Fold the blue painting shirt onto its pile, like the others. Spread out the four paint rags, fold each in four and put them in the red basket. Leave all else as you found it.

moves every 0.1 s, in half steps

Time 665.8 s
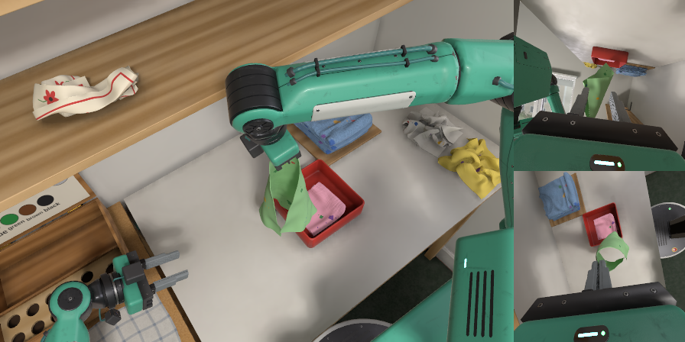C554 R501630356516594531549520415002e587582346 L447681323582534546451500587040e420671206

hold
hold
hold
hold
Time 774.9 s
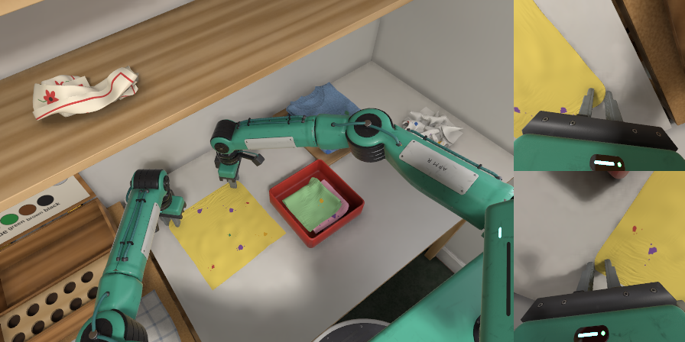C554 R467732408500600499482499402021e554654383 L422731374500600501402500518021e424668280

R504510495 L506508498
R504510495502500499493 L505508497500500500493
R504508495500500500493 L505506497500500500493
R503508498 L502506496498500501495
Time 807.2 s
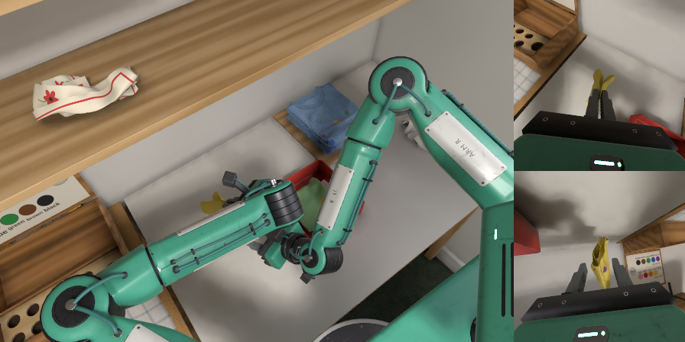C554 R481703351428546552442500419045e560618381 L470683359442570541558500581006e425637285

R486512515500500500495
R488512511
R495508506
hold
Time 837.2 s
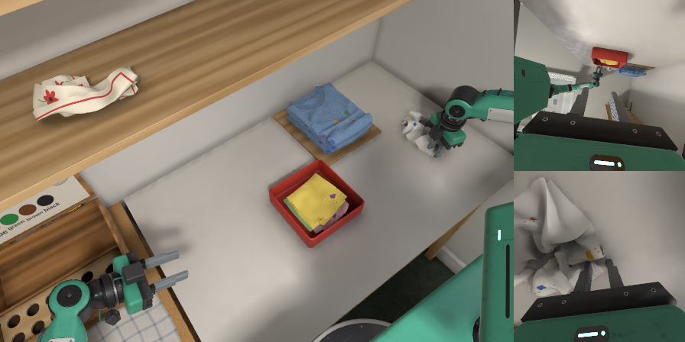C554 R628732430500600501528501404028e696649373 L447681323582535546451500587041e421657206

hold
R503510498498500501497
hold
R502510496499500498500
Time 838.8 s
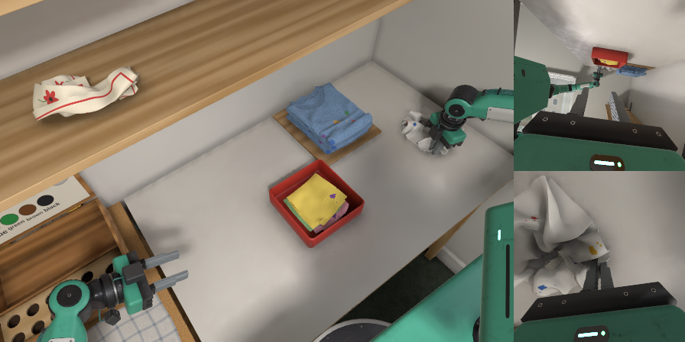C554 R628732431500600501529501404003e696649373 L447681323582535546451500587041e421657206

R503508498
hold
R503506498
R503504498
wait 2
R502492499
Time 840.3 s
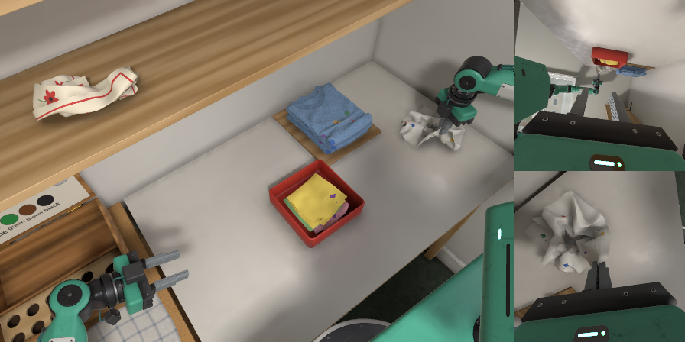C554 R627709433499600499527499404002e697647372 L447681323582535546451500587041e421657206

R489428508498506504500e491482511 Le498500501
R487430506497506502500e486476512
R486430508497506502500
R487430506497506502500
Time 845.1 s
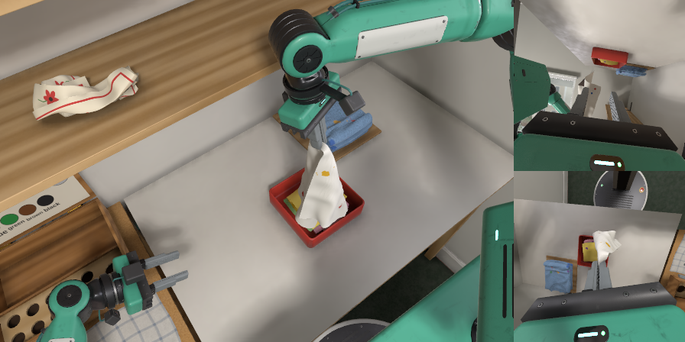C554 R519627358521598498438512422002e598579376 L447681323582535546451500587041e421657206

R443514464501504494500
R447512466501504494500
R451512469499502496500
R461510476499502498500
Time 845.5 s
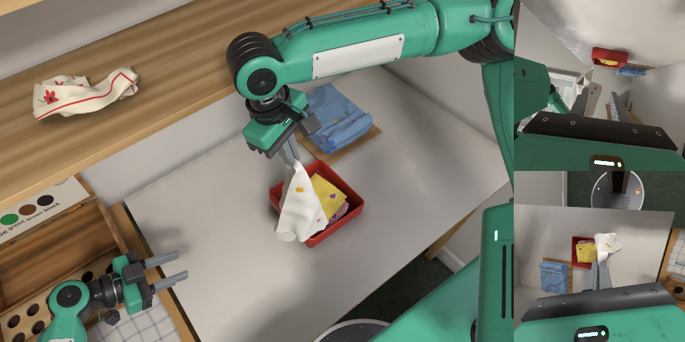C554 R505630350526597497437515424002e584580370 L447681322582535546451500587041e421658206

R474508484499502498500
R490504493
hold
hold
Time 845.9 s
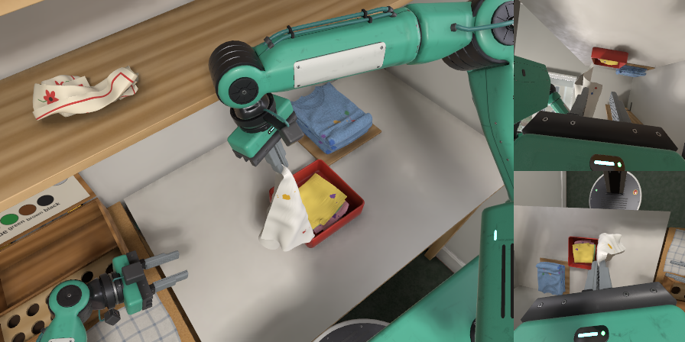C554 R501631348526596496436515425002e579581369 L447681323582535546451500587041e421658206

hold
hold
hold
R506502498
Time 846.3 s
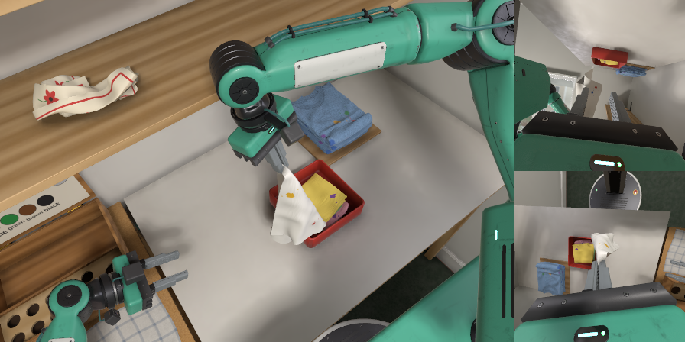C554 R501631348526596497436515425002e579581369 L447681323582535546451500587041e421658206

Re498494494
hold
hold
R503502500
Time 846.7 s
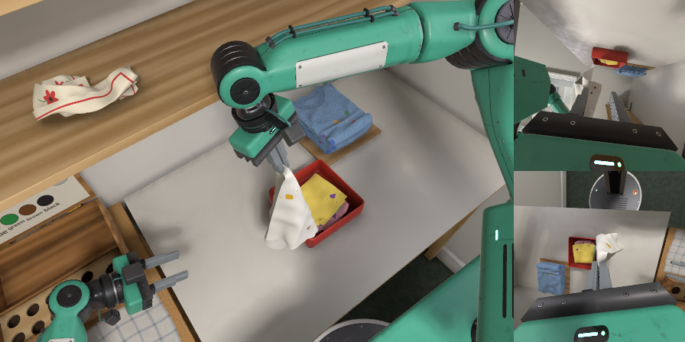C554 R502631347526596497436515425002e580580368 L447681322582535546451500587041e421657206

hold
hold
hold
hold
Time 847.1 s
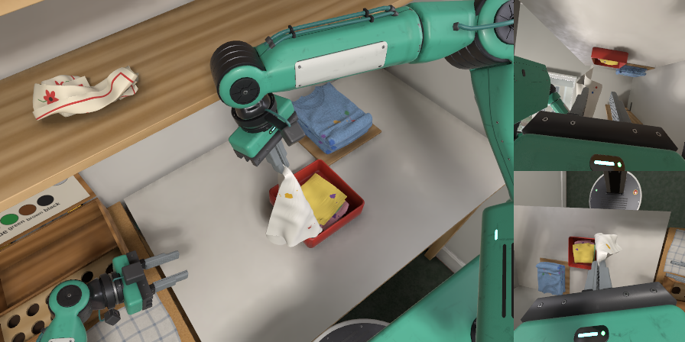C554 R502631348526596496436515425002e580580368 L447681323582535546451500587041e421657206

hold
hold
hold
hold
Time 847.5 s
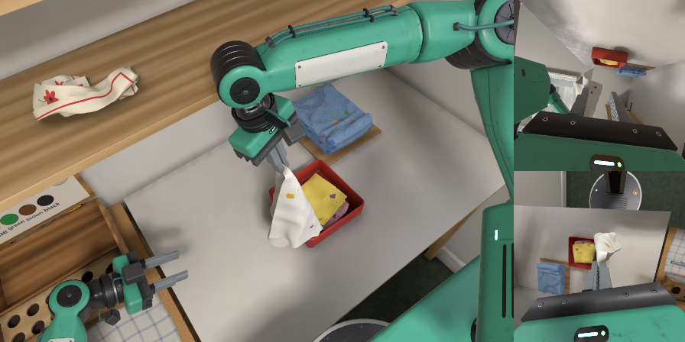C554 R502631348526596497436515425002e580580368 L447681323582535546451500587041e421657206

hold
hold
hold
hold
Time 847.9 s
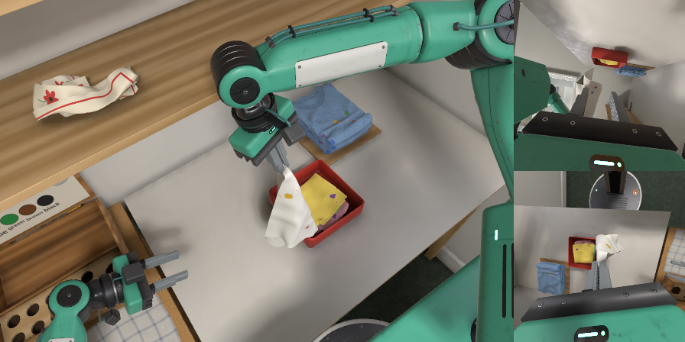C554 R502631348526596497436515425002e580580368 L447681323582535546451500587041e421657206

hold
hold
hold
hold
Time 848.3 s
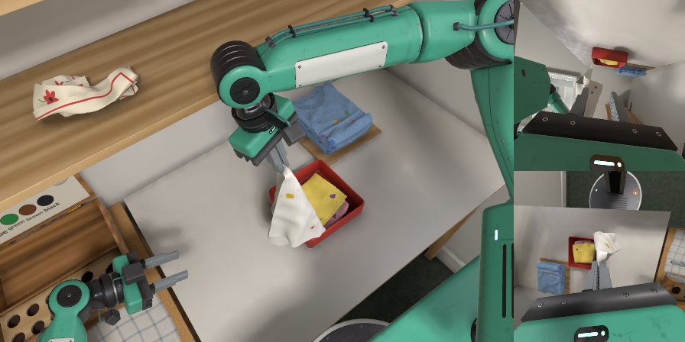C554 R502631348526596497436515425002e580580368 L447681323582535546451500587041e421657206

hold
hold
hold
hold
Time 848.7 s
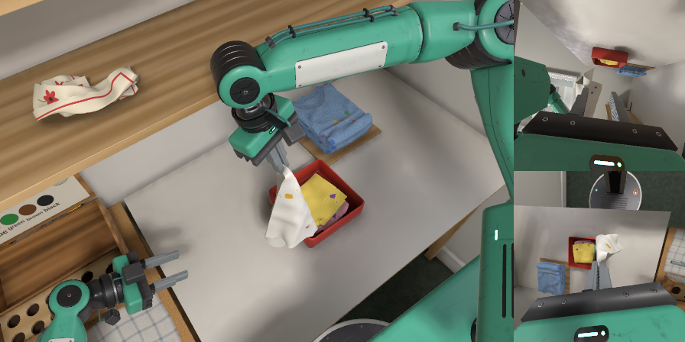C554 R502631348526596497436515425002e580580368 L447681323582535546451500587041e421657206

hold
hold
hold
hold
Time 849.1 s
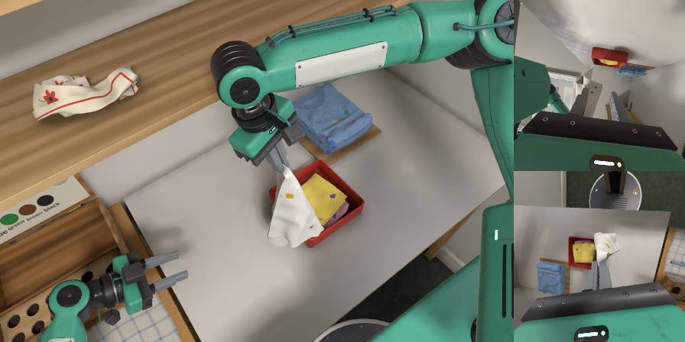C554 R502631348526596497436515425002e580580368 L447681323582535546451500587041e421657206

hold
hold
hold
hold
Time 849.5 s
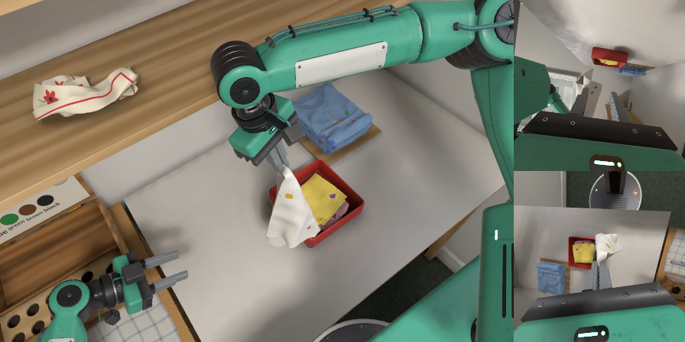C554 R502631348526596497436515425002e580580368 L447681323582535546451500587041e421657206

hold
hold
hold
hold
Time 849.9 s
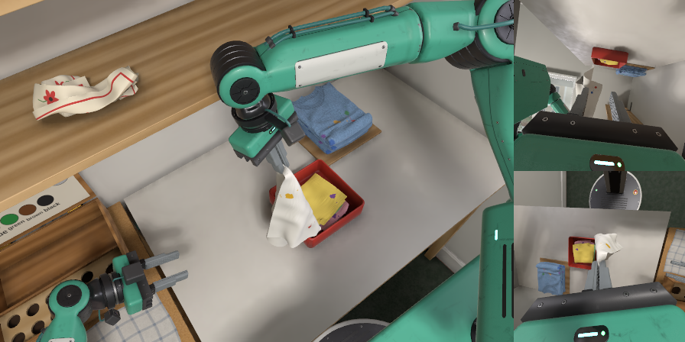C554 R502631348526596497436515425002e580580368 L447681323582535546451500587041e421657206

hold
hold
hold
hold
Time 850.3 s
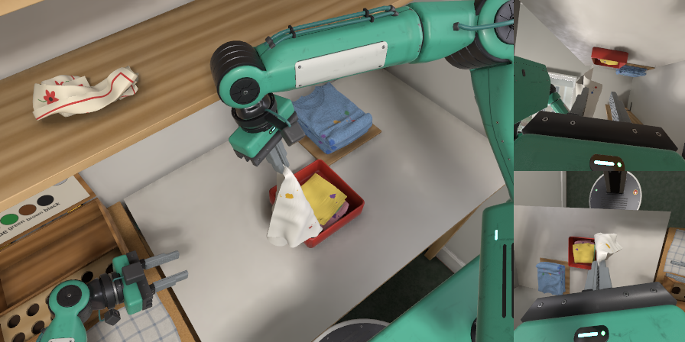C554 R502631348526596497436515425002e580580368 L447681323582535546451500587041e421657206

hold
hold
hold
R504500499500498500500 L504500499502500499500
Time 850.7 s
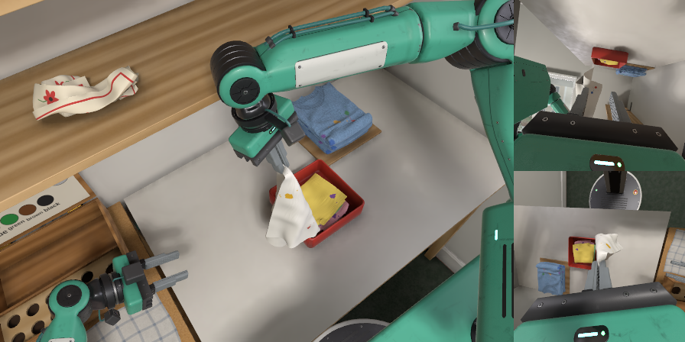C554 R502631348526596497436515425002e580580368 L447681323582535546451500587041e421657206

R504500499500494500500 L507500500
R503500500500488500500 L510500503
R503502500502484499500 L512500504
R503502500500480500500 L512500504502500499500
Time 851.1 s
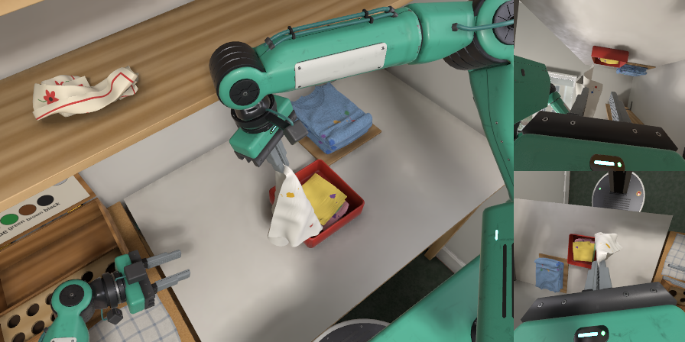C554 R502631348527596499442515420002e579581368 L449681323582534546451499587041e421658206

R504502499501480502500 L514500502
R504500499501480502500 L515500504
R503500500500478500500 L515500504499500498500
R503502500500478500500 L514500502500500497500
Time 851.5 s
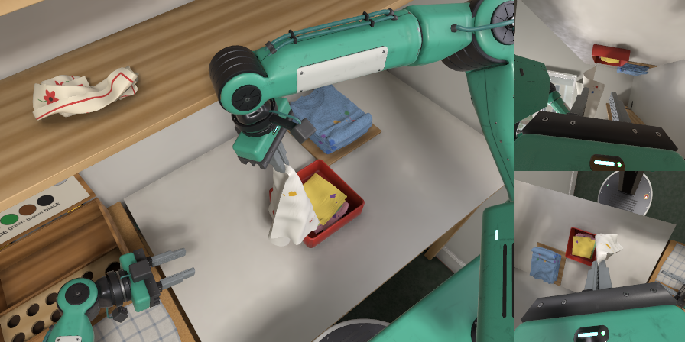C554 R502631348526596503455515412002e578582369 L451680324582533546451500587041e420658207

R503502500500480500500e495502496 L514500502
R503500500500480500500 L514500502
R503500500500478500500 L514498502502500499500
R503502500500478500500 L514498502
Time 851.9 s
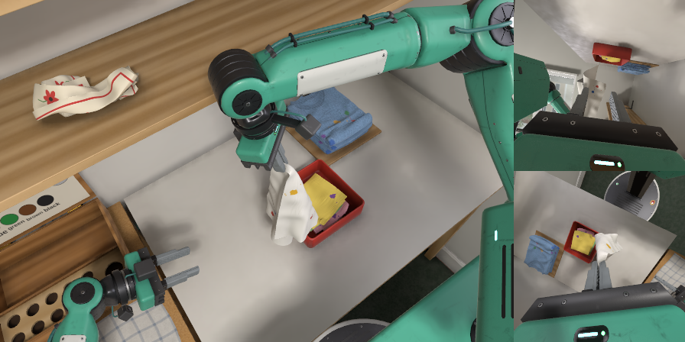C554 R502631348526596507468515407002e578582369 L453680325583532546451500587041e420659207

R503502500500480500500 L515500504502500499497
R504500499500480500500 L515500504500500497497
R504500499501480502500 L514500502
R503502500501480502500e499498498 L514500502
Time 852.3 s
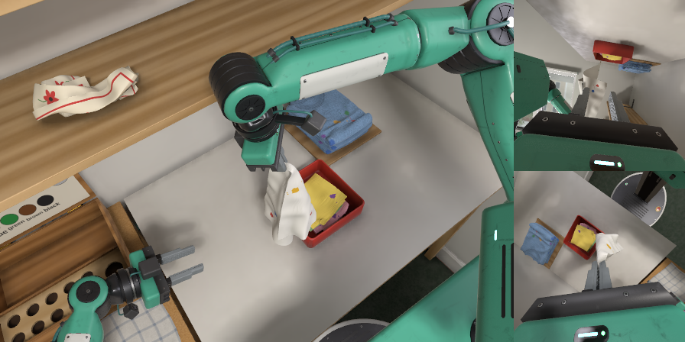C554 R502631348524596511484515402002e578583370 L456680326583530547451500587038e420659207

R503502500500478500500 L515500504
R502502499500478500500 L515500504502502499500
R502502499500480500500 L513500505
R503502500500480500500e501492492 L513500505502500499500
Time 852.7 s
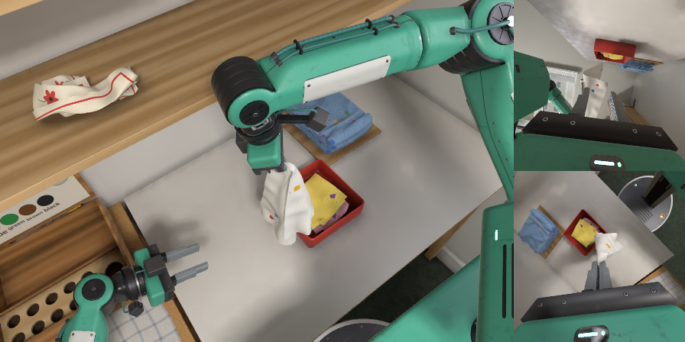C554 R501631349522596515500515401002e578583371 L458680327584529546452500588038e420660208

R503500500500480500500e506480481 L514500502
R504500499500478500500 L516500501502500499500e498494504
R502500499500478500500 L514500502
R501502502500480500500 L513500505
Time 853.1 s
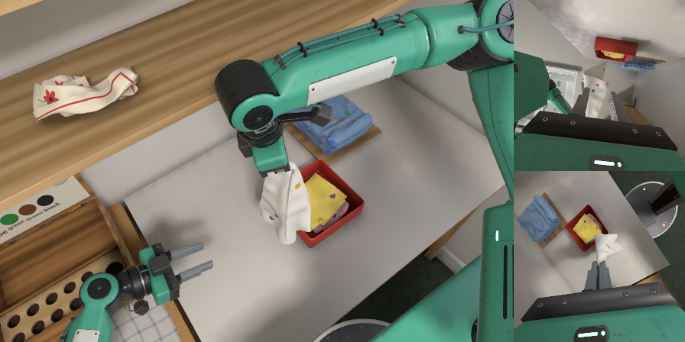C554 R501631349520596518515515402002e579581369 L461680327584528547452499588038e420659209

R501502502500480500500 L513502505499500498500
R502502499500480500500e503500500 L514500502500500497500
R503500498501480502500 L514500502
R503500498501478502500 L514500502
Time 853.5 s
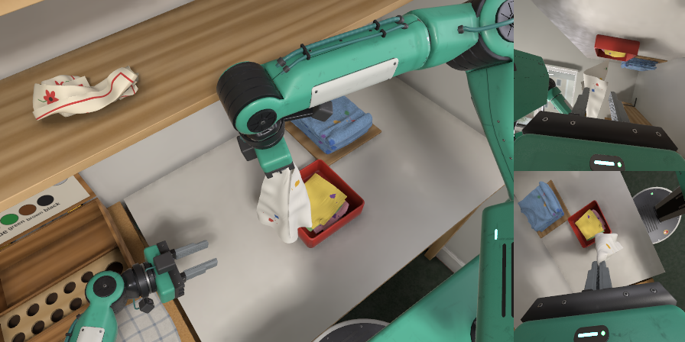C554 R501631349517596521530515406002e580581370 L463680328584527547452500588038e420660210

R503500500498478501500 L514500502502500499500
R501502502500480500500 L513500505
R503502500500480500500 L515500504
R502500499500480500500 L514498502
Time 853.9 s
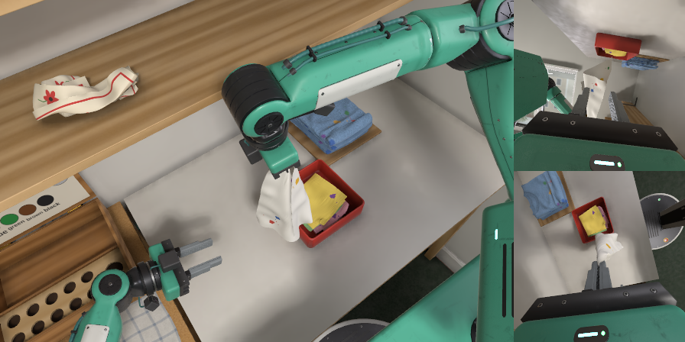C554 R500631349514596523544515411002e580583371 L466680329585526547452500588038e419660210

R502500499500480500500 L514498502502500499500
R502502499500478500500e501502502 L515500504
R503502500500478500500 L515500504500500497500
R503500500500480500500 L514500502
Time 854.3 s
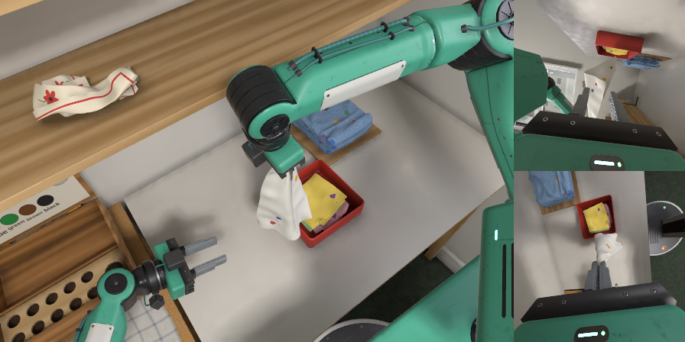C554 R500631349510596525557515419002e581583372 L468679330585524547452500588038e419661211

R502500499500480500500 L514500502
R502502499500478500500 L512500504502502499500
R502502499501478502500 L513500505
R502500499501480502500 L515500504502500499500
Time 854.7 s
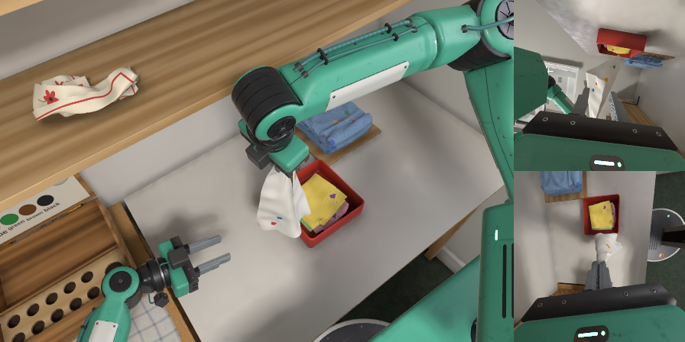C554 R500631349506596526569515429002e582585374 L470679331586523546453500588038e419662213

R502500499500480500500 L516500501
R502502499500480500500e503504505 L514500502
R502502499500480500500 L512500504500500497500
R503500500500480500500 L512500504
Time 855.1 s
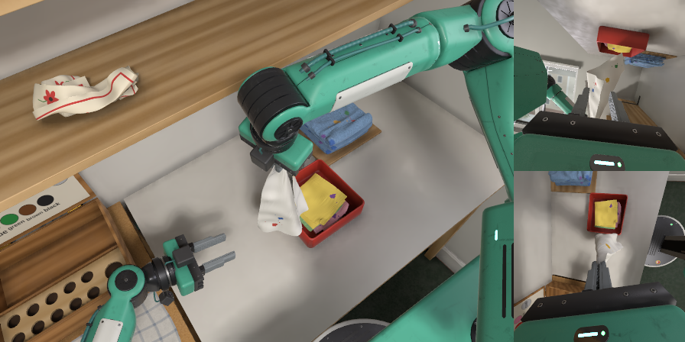C554 R499631349502596527579515440002e583586375 L473679332586522546452500588038e419662213

R502500499500482500500 L512500504
R503502498500486500500 L511500502
R503502498500490500500 L508500501
hold
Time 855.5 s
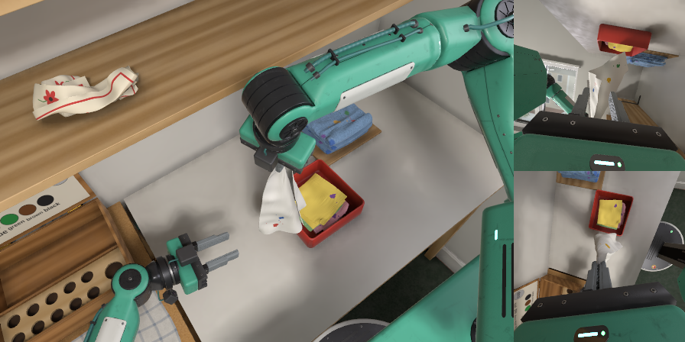C554 R499631349500596527585515449002e583587377 L475679332586521547452500588038e419663214

hold
hold
hold
hold
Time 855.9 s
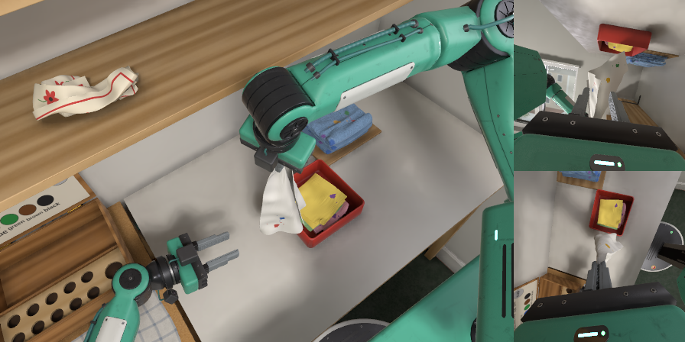C554 R499631349499596527585515450002e583587377 L475679332586521547452500588038e418663214

L504500499
L506500501
hold
hold
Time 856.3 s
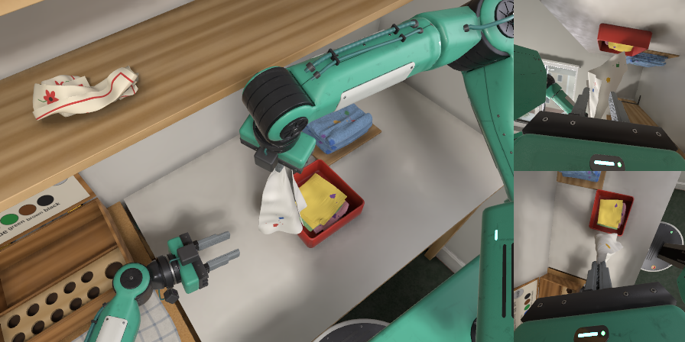C554 R499631349499596527585515450002e583587377 L475679333586521547452500588038e418663214

hold
hold
hold
L508502501502502499497
L515504507502504499500
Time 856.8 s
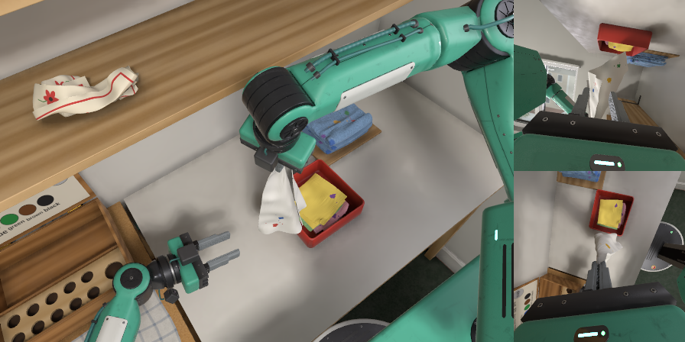C554 R499631349499596527585515450002e583587377 L475679333586521546453500588034e418663215

L522508514502508499500
L527510518500510497500
L529510521500510497500
L528508519502508499500
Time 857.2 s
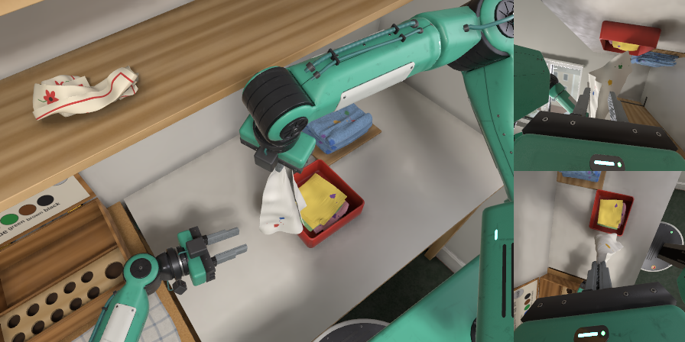C554 R499631349499596527585515450002e583587377 L480680336589519541459500591035e417667222

L523506515502506499500
L517506510500504497500
L511504505
hold
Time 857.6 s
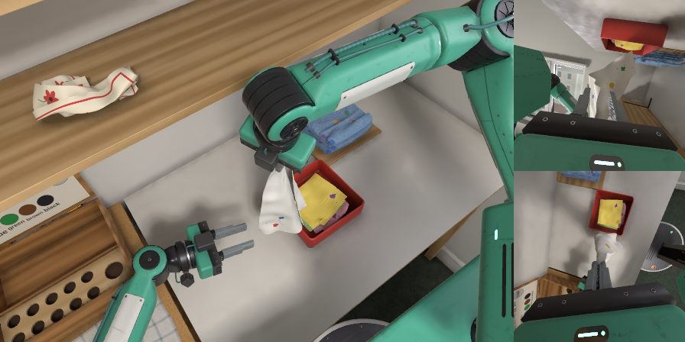C554 R499631349499596527585515450002e583587377 L484681339591517538462500592035e417670226

hold
hold
L507500500
L513502501
L520504503
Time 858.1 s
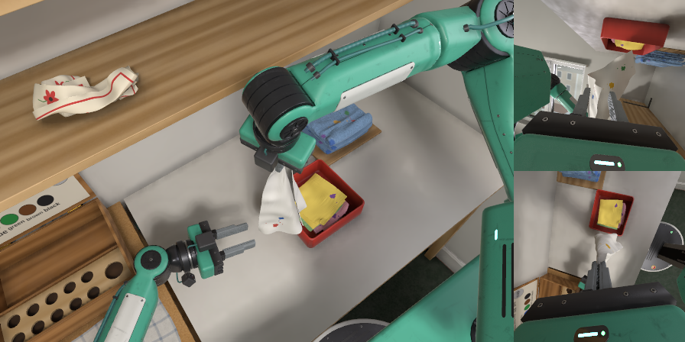C554 R499631349499596527585515450002e583587377 L485681339591517538462500592035e417670227

L524504503501502502497
L528504505
L529504506500500500500
L527506508
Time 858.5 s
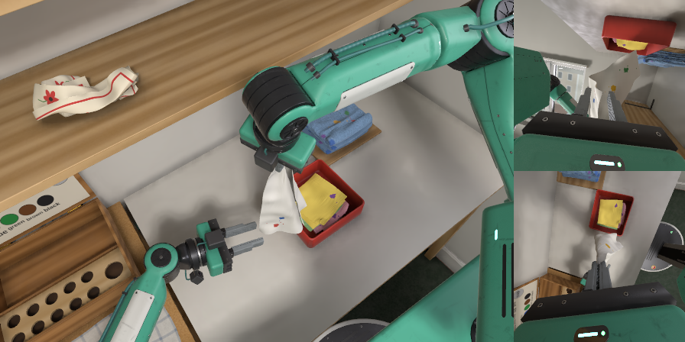C554 R499631349499596527585515450002e583587377 L490682340591517537462499593032e417672229

L525506507
L519504506
L514504502
L508502501
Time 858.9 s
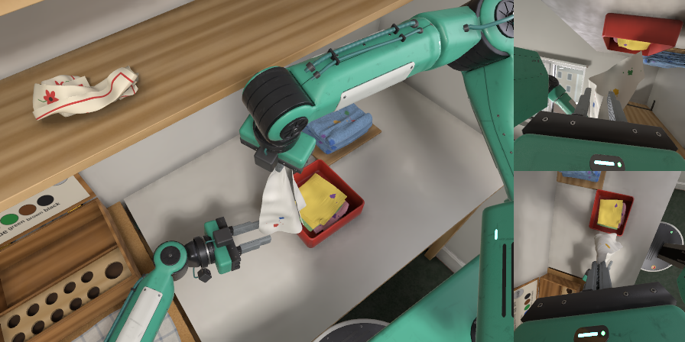C554 R499631349499596527585515450002e583587377 L493683342591517537462500593032e417673232

hold
hold
L503502500500500500482
hold
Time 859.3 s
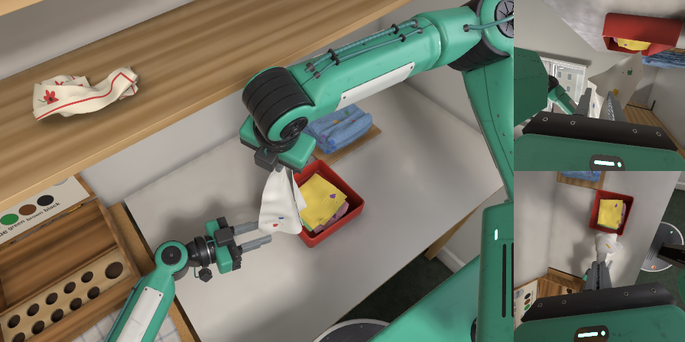C554 R499631349499596527585515450002e583587377 L494683342591517537462500593030e417674232

L503500498
L503500498
hold
L503502500500500500493
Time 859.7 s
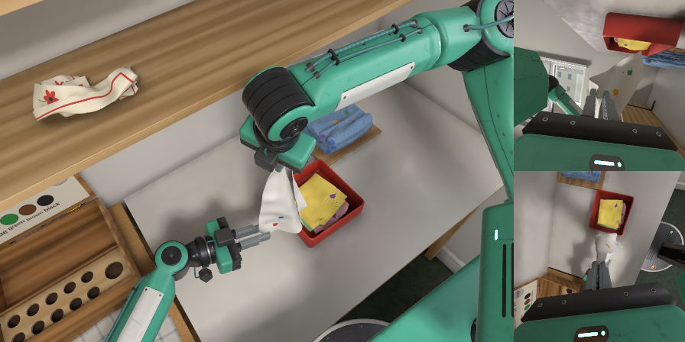C554 R499631349499596527585515450002e583587377 L494683342591517537462500593014e417673232

L503502500500500500493
L502500499501500502495
hold
hold
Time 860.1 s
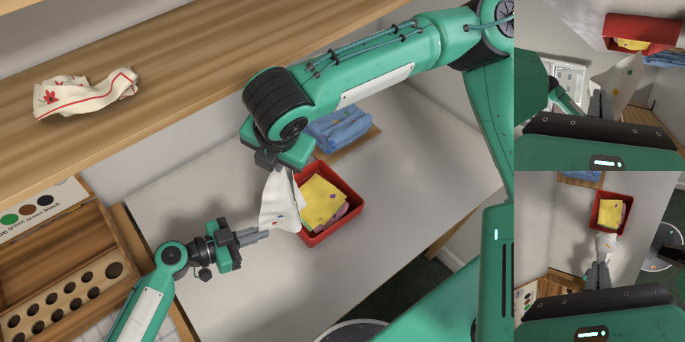C554 R499631349499596527585515450002e583587377 L494683342591517537462499593002e417673232

L504502499
hold
hold
hold
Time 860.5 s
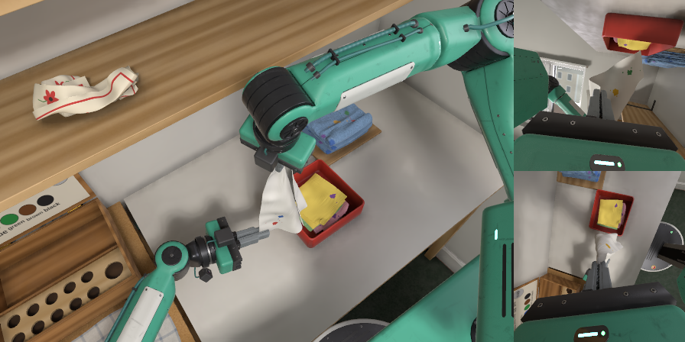C554 R499631349499596527585515450002e583587377 L494683342591517537462499593002e417673232

hold
R503504498500502500500 L495502496498498504500
R505508497500506500500 L489502491496496508500
R505514494500512500500 L480502485493494515500
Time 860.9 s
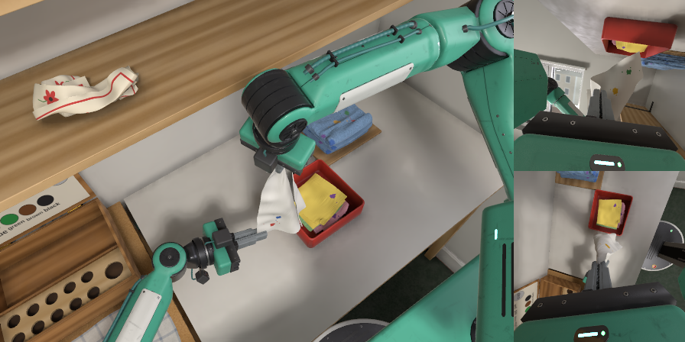C554 R499632349500596527583515447002e583587377 L492683341590522539460500592002e417672230

R507516493500516500500 L473502480491494519500
R507518493498520501500e497496495 L469502478489492522500
R507520493497520502500e500498497 L468502476489492522500
R507520490490514507500 L468498476489494522500
